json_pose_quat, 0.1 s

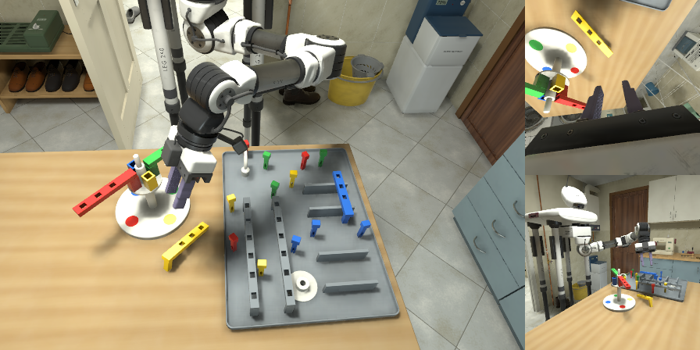R 771 -63 228, 28 -37 -89, 91 40 12, 35. Base. Camera 1158 36 761, -62 11 -78, 10 99 5
{"arm": {"position": [0.771, -0.063, 0.228], "rotation": [0.224, 0.544, 0.805, -0.078], "gripper": 0.035}, "base": [0.000, 0.000, 0.000]}

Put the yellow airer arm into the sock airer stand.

{"arm": {"position": [0.770, -0.068, 0.217], "rotation": [0.208, 0.513, 0.830, -0.070]}}
